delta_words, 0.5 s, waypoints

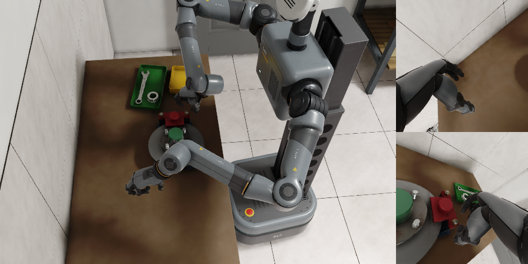R -33 1300 1101, 0 100 0, -78 0 62, 18, tips 17 23 108, 26 70 109, 6 44 75, -13 40 67. L -166 1264 708, 0 100 0, 100 0 9, 75, tips 17 -1 124, 28 -92 125, 6 -93 125, -13 -40 67. Base. Camera 1426, 1 80 60, 100 -1 0

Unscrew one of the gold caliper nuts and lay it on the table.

R left 2 down 16 away 2 tipaway 0 close 8t501504499i500497499m500500499r500500499 L right 0 tipaway 0 open 1t500500500i500500500m500500500r500500500 B500500500
